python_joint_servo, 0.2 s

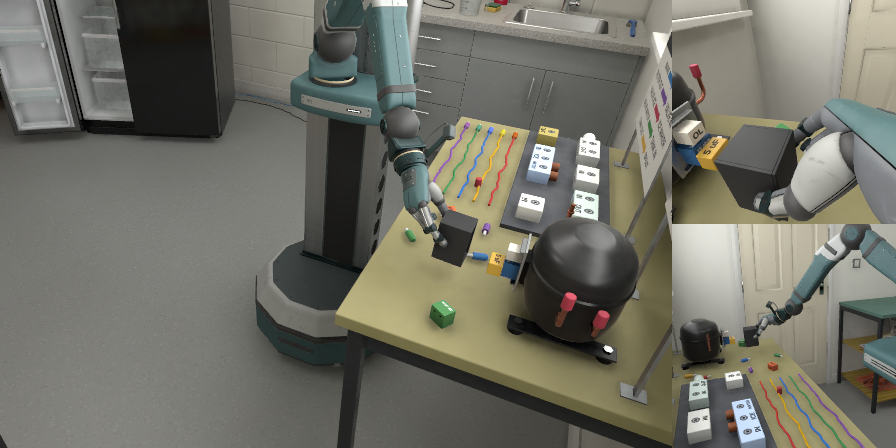R joints -39 42 101 -18 60, 571 462 95, 5 71 -70, 100 -8 -1, 31, tips 14 15 124, 16 77 125, 6 45 63. Torso joints 628. Base. Camera 1388 559 643, -77 -30 -57, -40 92 5
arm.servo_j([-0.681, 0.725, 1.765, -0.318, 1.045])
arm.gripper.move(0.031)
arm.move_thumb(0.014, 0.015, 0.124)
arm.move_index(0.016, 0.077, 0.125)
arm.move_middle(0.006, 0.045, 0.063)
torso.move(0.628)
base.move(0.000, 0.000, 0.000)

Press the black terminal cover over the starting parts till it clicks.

arm.servo_j([-0.685, 0.773, 1.662, -0.271, 1.046])
arm.gripper.move(0.016)
arm.move_thumb(0.017, 0.045, 0.117)
arm.move_index(0.019, 0.047, 0.117)
